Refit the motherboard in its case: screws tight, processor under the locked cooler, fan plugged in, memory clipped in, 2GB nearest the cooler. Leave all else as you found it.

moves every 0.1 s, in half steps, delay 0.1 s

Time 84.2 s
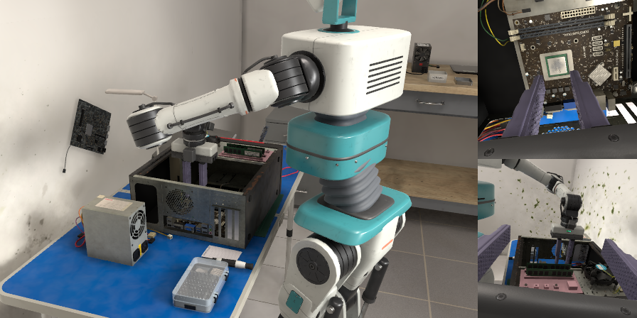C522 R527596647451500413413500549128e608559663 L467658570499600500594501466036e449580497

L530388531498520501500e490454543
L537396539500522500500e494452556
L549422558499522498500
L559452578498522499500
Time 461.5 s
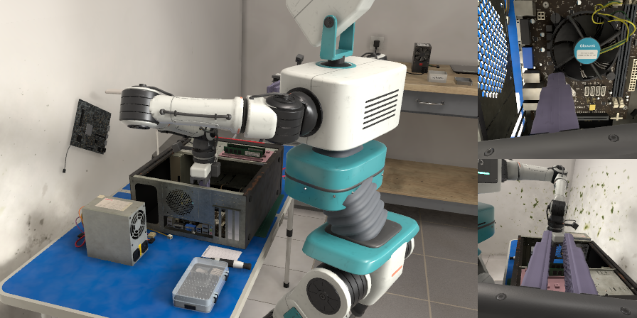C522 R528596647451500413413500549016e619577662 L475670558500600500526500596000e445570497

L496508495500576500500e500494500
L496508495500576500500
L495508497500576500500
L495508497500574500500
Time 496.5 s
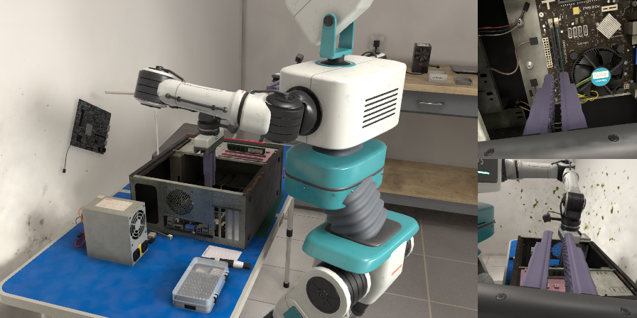C522 R527596647451500413413500549016e619577662 L478655585500600500467500406008e450563520

L549396518
L560408532
L565424549
L568456571
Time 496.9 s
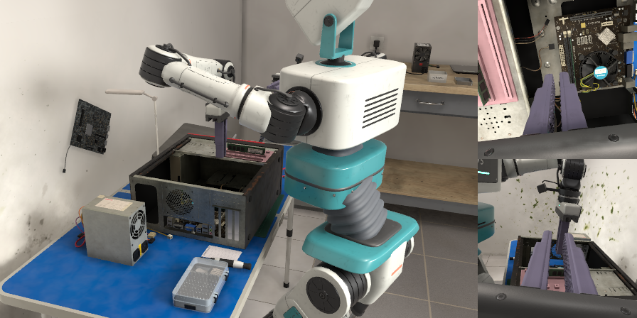C522 R527596647451500413413500549016e619577662 L488632589500600499467499406008e454551524

L568484588e554494590
L559504585e554502582
L548512567e546508563
L526524538
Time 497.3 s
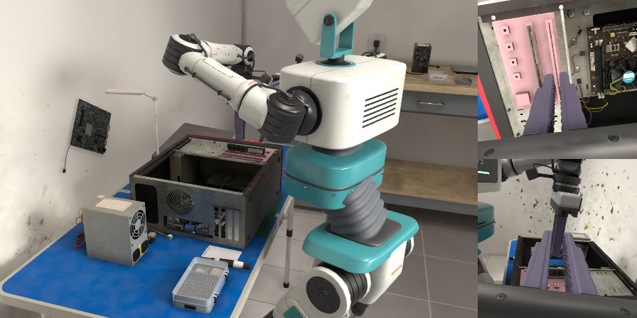C522 R527596647451500413413500549016e619577662 L502627606500600498467498406008e466549543

L507532517
L499524504
hold
hold
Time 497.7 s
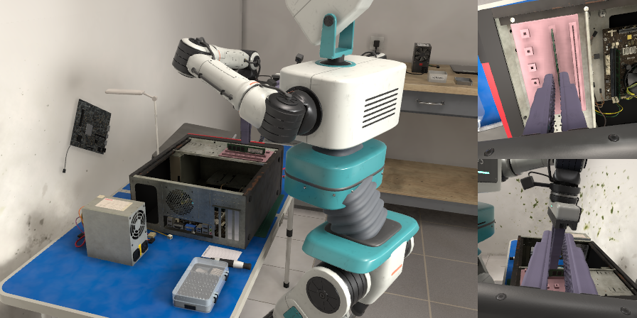C522 R527596647451500413413500549016e619577662 L506632612500600499467499406008e469552548

hold
L498508499502500499500
L497514497
L497514497502500499500
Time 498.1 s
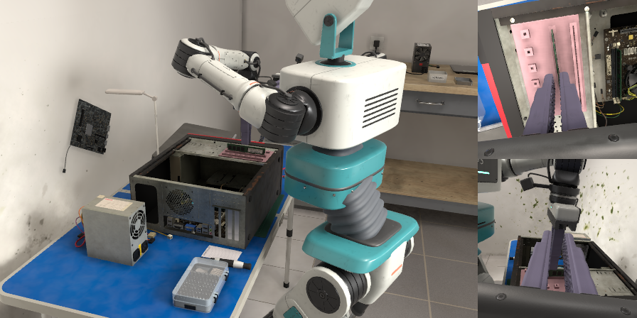C522 R527596647451500413413500549016e619577662 L506633611500600499467500406008e469552548

L500510500
L500506500
L500504500
hold
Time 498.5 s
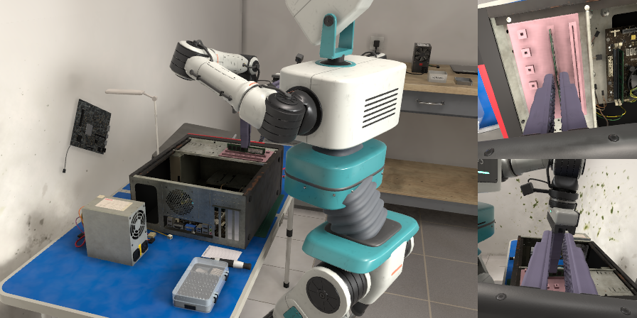C522 R527596647451500413413500549016e619577662 L505635611501600500467501406008e468553547

hold
hold
L500500500500500500492
hold
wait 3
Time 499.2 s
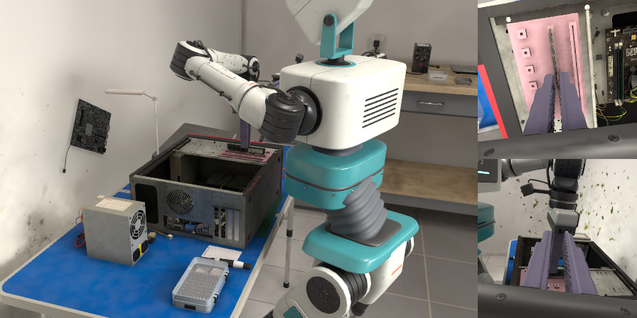C522 R527596647451500413413500549016e619577662 L505635611501600500467501406007e468553547

hold
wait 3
L500496500
L500490500
L500484500
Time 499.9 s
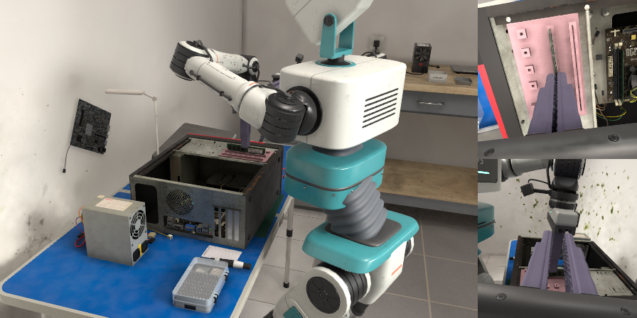C522 R527596647451500413413500549016e619577662 L505635611501600500467500406002e468553547

L499478498
L495460491
L487450477
L469464445
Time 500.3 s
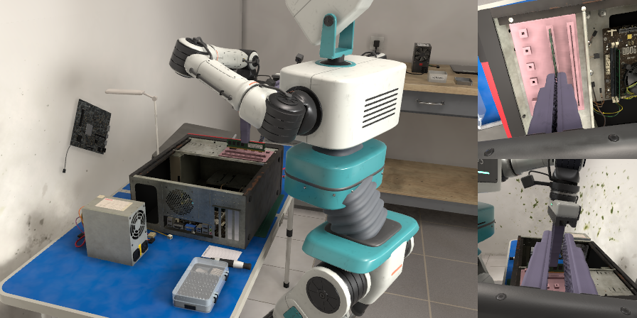C522 R527596647451500413413500549016e619577662 L505629610500600501467501406002e467551545

L452488416
L439510410498500501500e448496411
L434528420499500502500e456504417
L433556445499500504500
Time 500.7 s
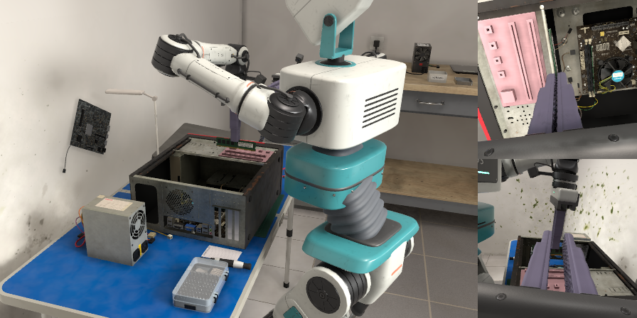C522 R527596647451500413413500549016e619577662 L495625595500600501467501406002e458548530

L433582466500498506500
L442596482500498506500
L455602489502500506500
L472602492e490546503
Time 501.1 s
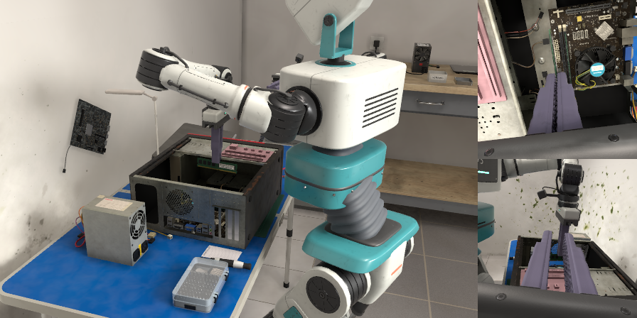C522 R527596647450500413413500550016e619577662 L481642586497600501467500405002e451555520

L488596495e494544508
L496576499e497538511
L498554501e498530509
L500538500e500520506
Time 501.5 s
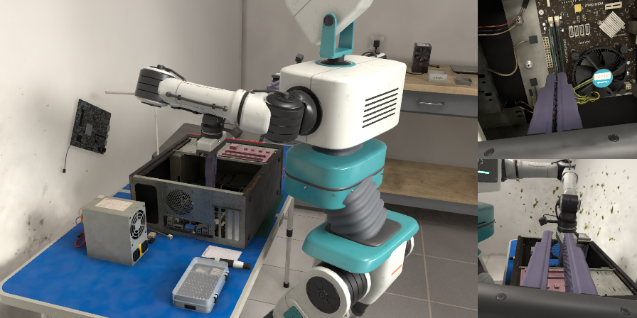C522 R527596647450500413413500550016e619577662 L477662585495600502467500406002e450565522

L500530500e502512508
L500516500e501506504
hold
hold
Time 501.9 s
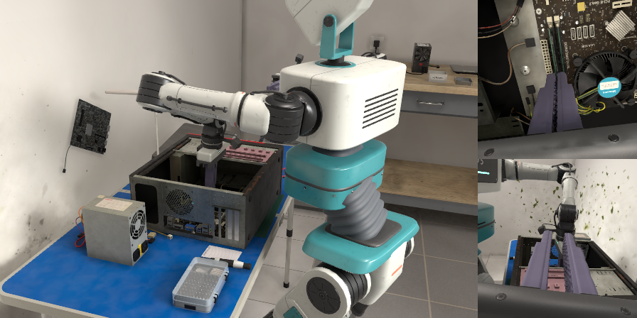C522 R527596647451500413413500549016e619577662 L477669585495600502467500406002e450568523

L500500500
hold
L498502501
L497502503
L499504502498500501500
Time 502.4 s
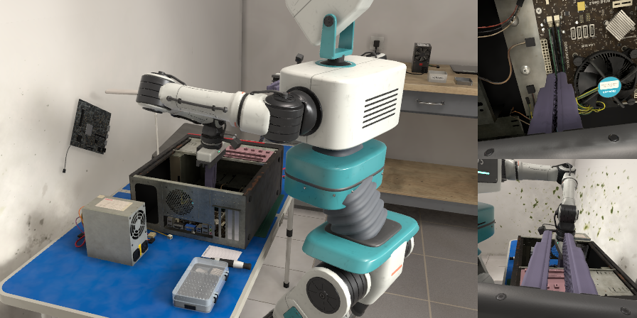C522 R527596647450500413413500550016e619577662 L477669585495600502467500406002e450569523

hold
L499502498
hold
L499502496
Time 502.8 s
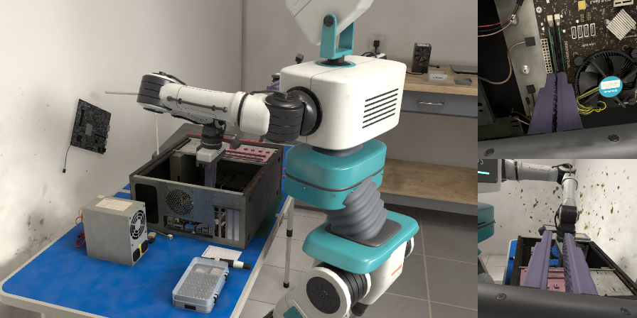C522 R527596647451500413413500549016e619577662 L477669585495600501467500406002e450569524

L499502496500500500500
L498502494
hold
L499502496
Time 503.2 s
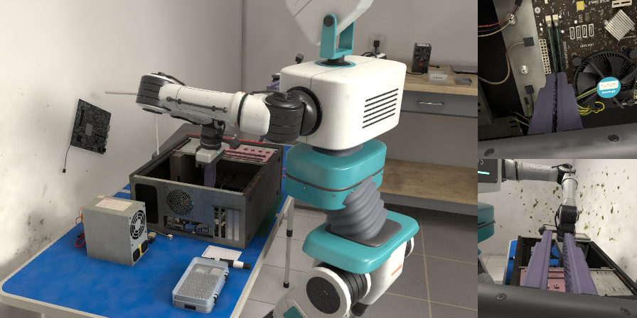C522 R527596647451500413413500549016e619577662 L477669585496600502468500405002e450569523

L499502496
L498502501499500498500
L499504504497500497500
L500504506497500497500
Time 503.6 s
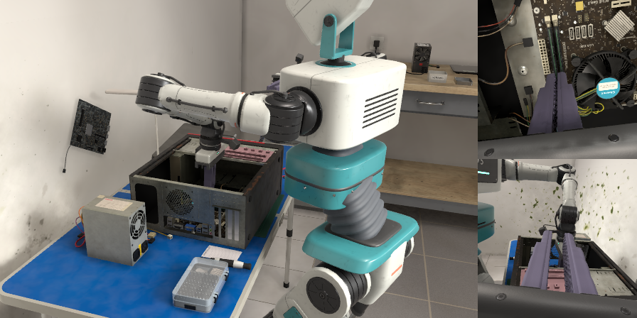C522 R527596647451500413413500549016e619577662 L476670584497600501468500405002e450569522

L500502506499500496500
L501502502
L500502500501500498500
L499502498
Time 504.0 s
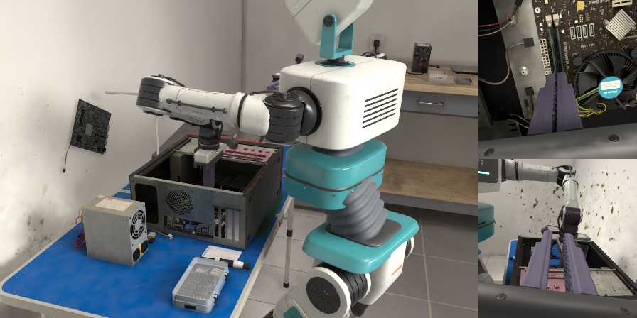C522 R527596647451500413413500549016e619577662 L476670585499600500467500406002e450570523

L497502497499500498500
L498502499
L500502500
hold
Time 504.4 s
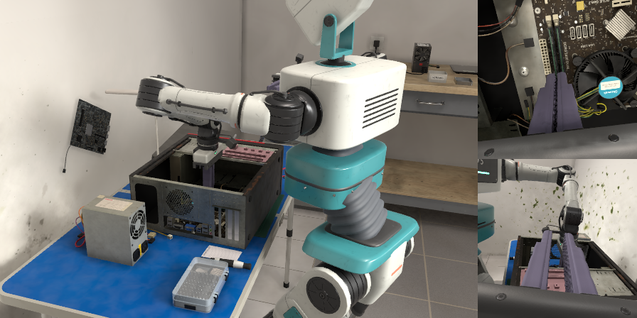C522 R527596647450500413413500550016e619577662 L476670585500600500467500406002e450571522

hold
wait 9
L500502500500500500510
L500502500500500500507
hold
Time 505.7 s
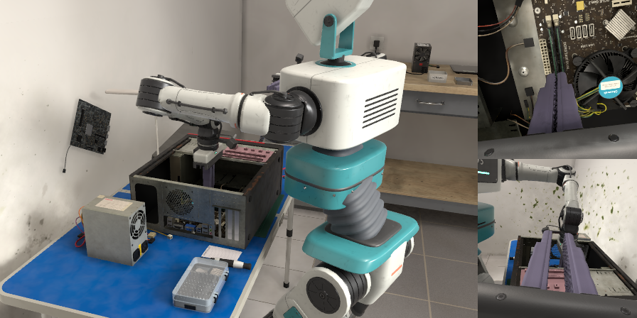C522 R527596647451500413413500549016e619577662 L476671585500600500467500406003e450571523

hold
hold
hold
hold
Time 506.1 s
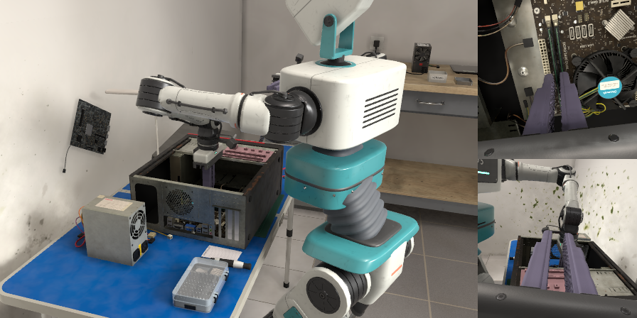C522 R527596647451500413413500549016e619577662 L476671585500600500467500406008e450571523

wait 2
L501496502
L501490502
L505490509
L508494514
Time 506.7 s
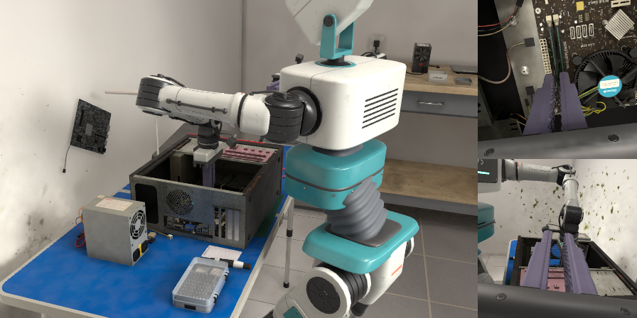C522 R527596647451500413413500549016e619577662 L476669585500600500467500406008e450570523

L505500511
L501506504
L500510500
L500512500
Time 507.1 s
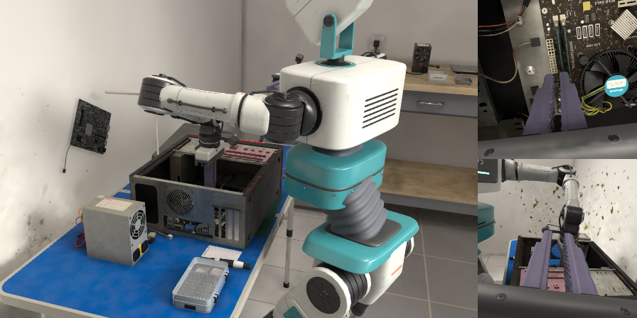C522 R527596647451500413413500549016e619577662 L477670587500600500467500406008e450570525

L500512500
L500512500
L499516498
L499520498
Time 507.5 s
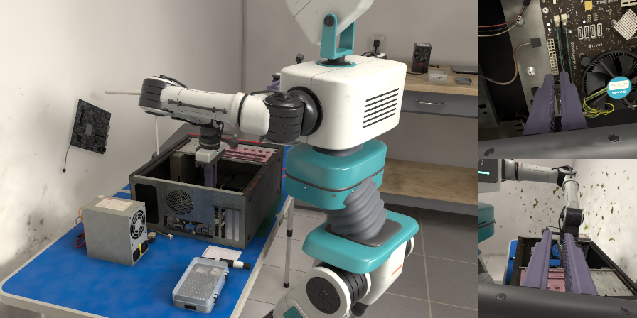C522 R528596647451500413413500549016e619577662 L478671587500600500467500406008e451571525

hold
L499520496
hold
L499518496
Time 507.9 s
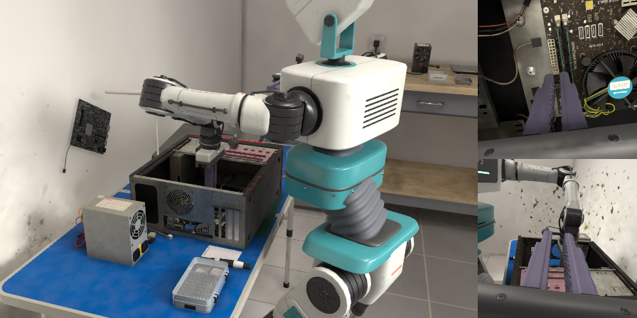C522 R528596647450500413413500550016e619577662 L478671588500600500467500406008e451571525

L499508496
L499498496
L499490496
L499484498
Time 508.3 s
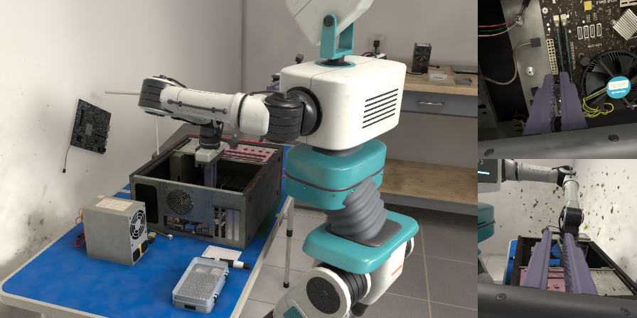C522 R527596647451500413413500549016e619577662 L478670587500600499467499406008e451571525

hold
L501496502
hold
hold
L494474502500496500524
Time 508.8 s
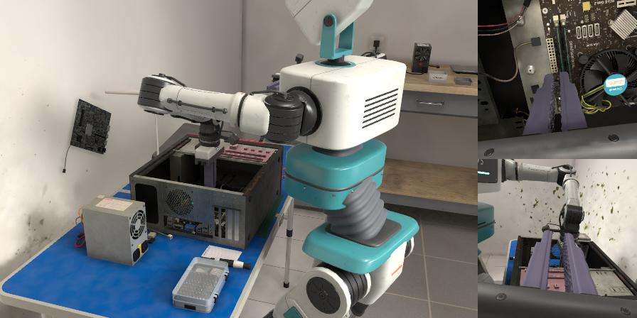C522 R527596647451500413413500549016e619577662 L477668587500600500467500406008e450570524

L487452504502486499500
L477462507505458503500
L469486507507430504500e499482490
L462496512507418504500
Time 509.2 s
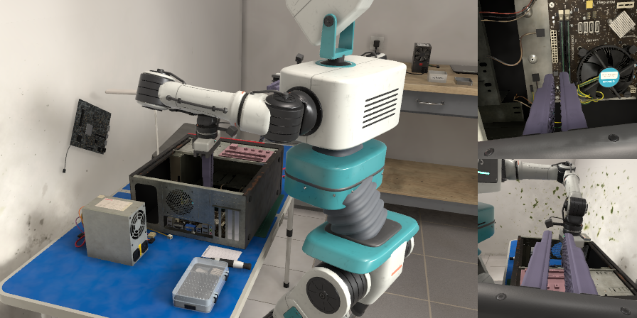C522 R527596647451500413413500549016e619577662 L475661588499600502482501402008e450567522

L457498511510416505500
L457498511510414505500
L455498511510414505500
L455498511510414505500
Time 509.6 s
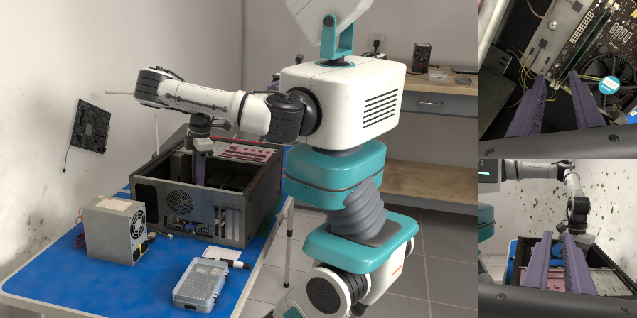C522 R527596647451500413413500549016e619577662 L466661590493600506544509411032e449565520

L457500509510418505500
L459510508507426504500
L461524508505440503500e505506515
L469544507503466503500e504520520
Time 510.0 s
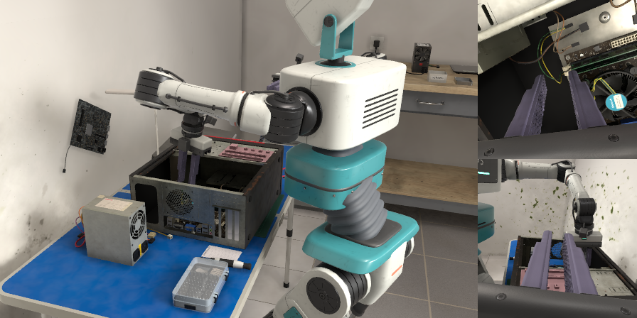C522 R527596647451500413413500549016e619577662 L456661593486599506587515453032e450566521

L478556509502488501500e503530516
L485552505e502532512
L492536502
L501516502
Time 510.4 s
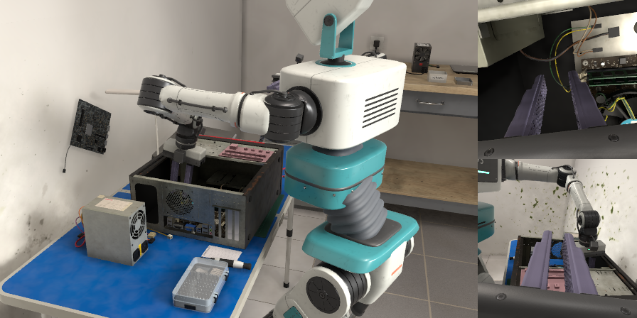C522 R527596647450500413413500550016e619576662 L451672594484599505593516468032e450572524

L504506499
L508500498
L510500497
L513498496
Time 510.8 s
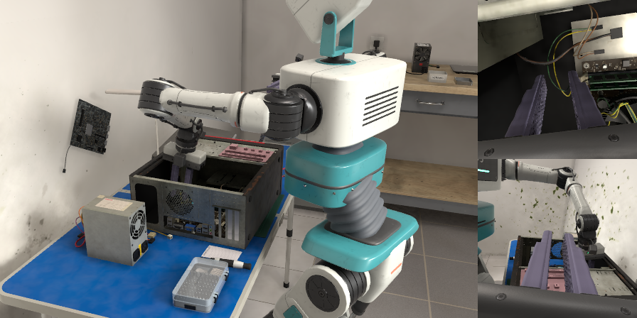C522 R527596647451500413413500549016e619576662 L451674594484599506593517468031e450573525

L515496495
L515498495
hold
L508504498
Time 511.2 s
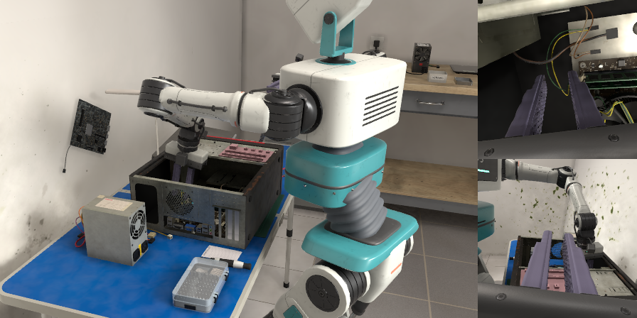C522 R527596647451500413413500549016e619576662 L452673594483598506593518468031e450572524

hold
L500498500
L496494501
L498480501
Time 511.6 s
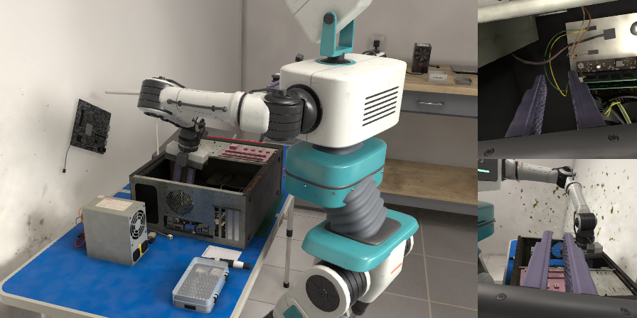C522 R527596647451500413413500549016e619576662 L453673594484599506593517468032e450572524

L500466500
L502462499
L502464499
L502478499
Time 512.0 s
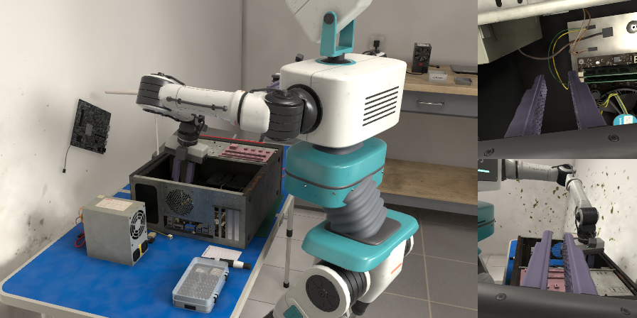C522 R527596647451500413413500549016e619576662 L453667594484599506593517468032e450569523

hold
hold
hold
L522488491497500490500
L546478480492500480500
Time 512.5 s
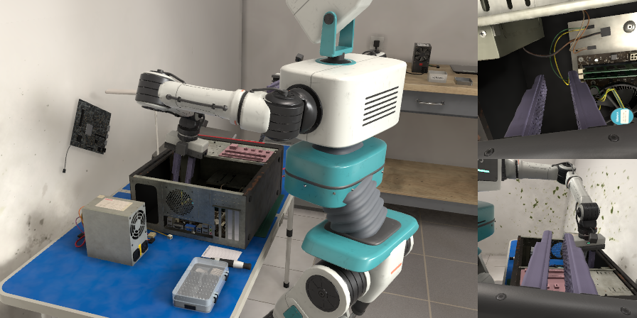C522 R527596647451500413413500549016e619576662 L453664594484599505593517468032e450567522

L572482470488500466500
L593494461485500458500
L599500460486500462500
L599502462489500472500
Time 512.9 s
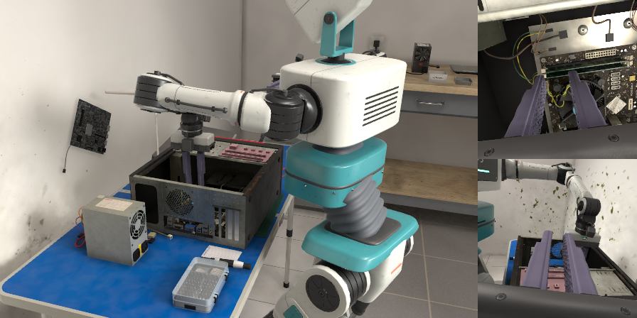C522 R527596647451500413413500549016e619576662 L468661587507600497594493468032e449568520

L596506467495500485500
L593510468e501498502
L591512468e503496511
L583518471e505502517
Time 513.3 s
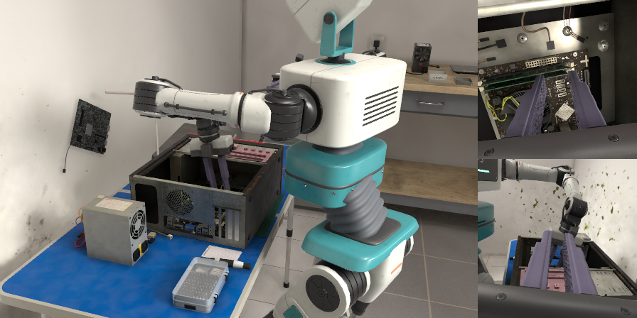C522 R527596647451500413413500549016e619576662 L489662579520598493592479468032e448570519

L559534480
L530548489
L513546496
L506532498
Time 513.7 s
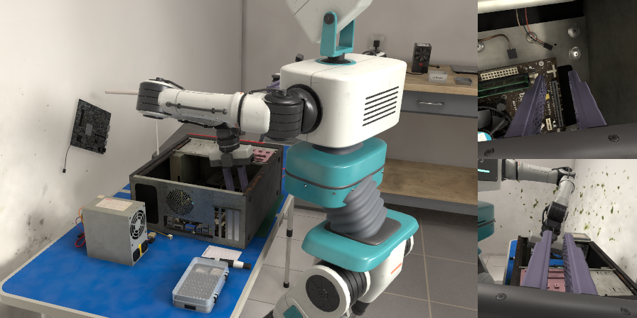C522 R527596647451500413413500549016e619576662 L502669575519598493592479468032e450573523

L500516500
L496506501
L492500502
L489498503
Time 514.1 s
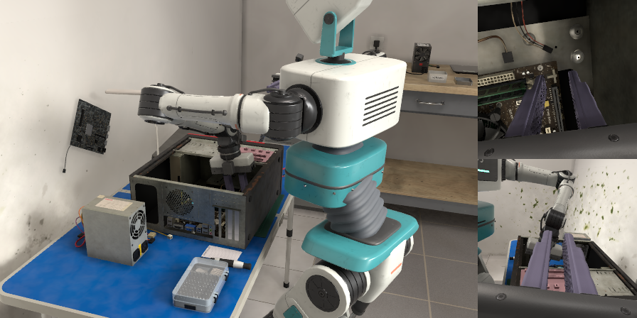C522 R527596647451500413413500549016e619576662 L503674575520598493592479468032e450576524

L487498504
L485496505
L485496505
L485498505
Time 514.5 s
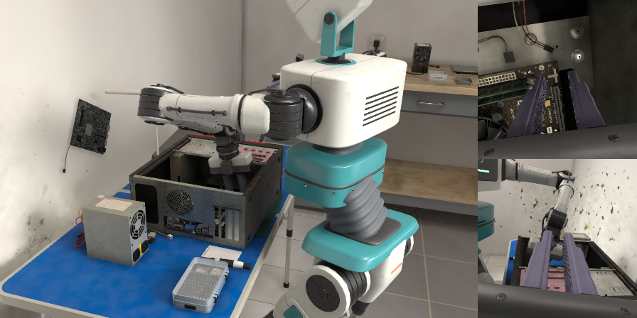C522 R528596647450500413413500550016e619576662 L502673575521597493592478468031e450576523

hold
L496504501
L500500500
L504494499
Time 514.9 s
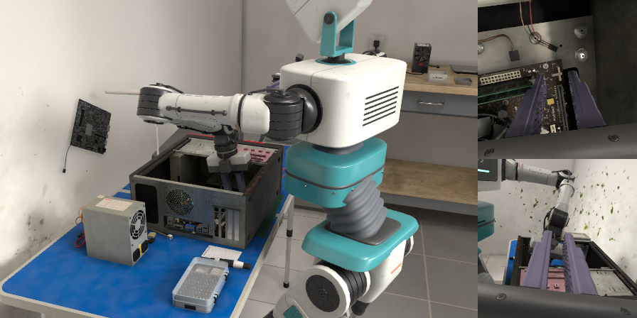C522 R527596647451500413413500549016e619576662 L501673575520598493592478468031e450576523

L502480499
L500466500
L498462501
L498466501
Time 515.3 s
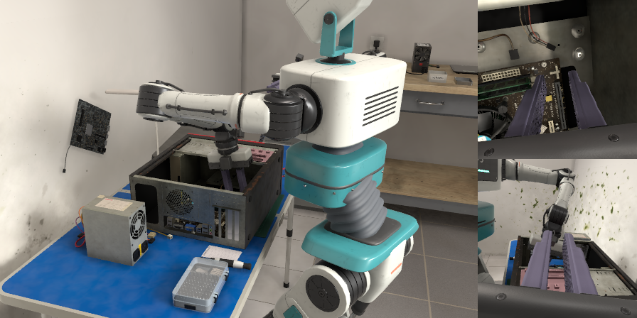C522 R527596647451500413413500549016e619576662 L501669575520598493592479468032e449573522

L498480501
hold
L500500500
hold
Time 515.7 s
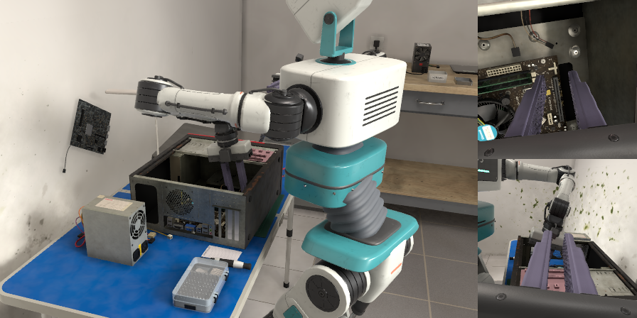C522 R527596647451500413413500549016e619576662 L500664575520598493592479468032e449571521

R500500500500500500540 L498496499501500502538
R500500500500500500540 L486470496502504508500
R500500500500500500540 L472440492505508517500e499446484
R500500500500500500540 L459414487509510524500e502426472
R500500500500500500520 L454398485509514524500
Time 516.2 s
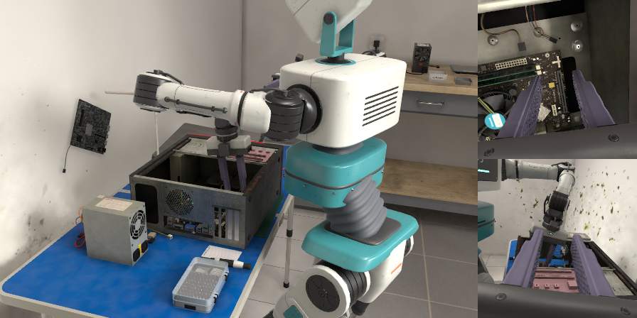C522 R527596647451500413413500549050e619576662 L497657575513599495593486465053e449565519

L457390484507520517500
L463388482502526508500
L469392480498528501500
L471400481498526499500e508464456
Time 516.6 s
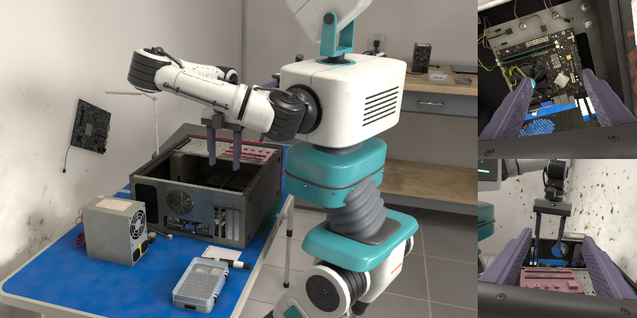C522 R527596647451500413413500549070e619576662 L488633571500600501587501451070e449551508

L477420486498522501500
L485442492498516501500
L493470496
hold
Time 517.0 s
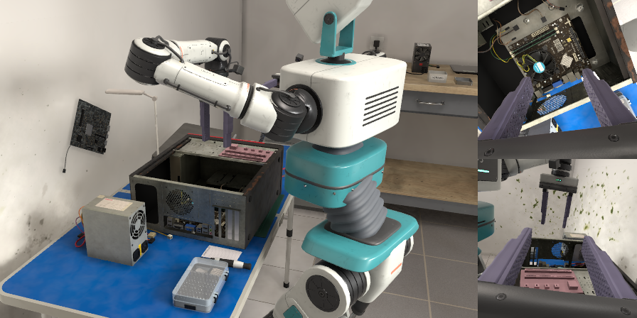C522 R527596647451500413413500549070e619576662 L483615568500600500578500437070e451545500

hold
L500500500
hold
hold
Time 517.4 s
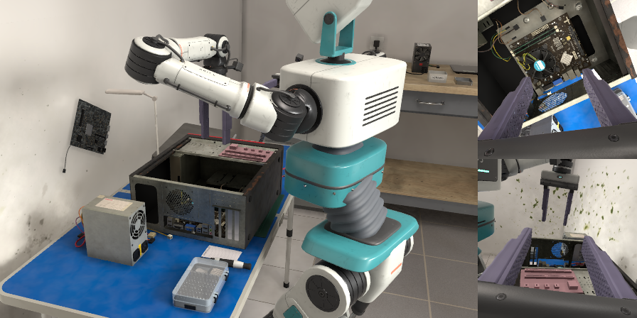C522 R527596647451500413413500549070e619576662 L483614568500600500578500437070e451545500

hold
hold
hold
hold
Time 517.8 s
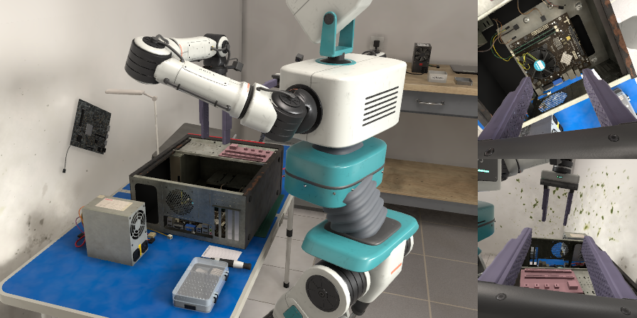C522 R527596647451500413413500549070e619576662 L483614568500600500578500437070e451545500

done
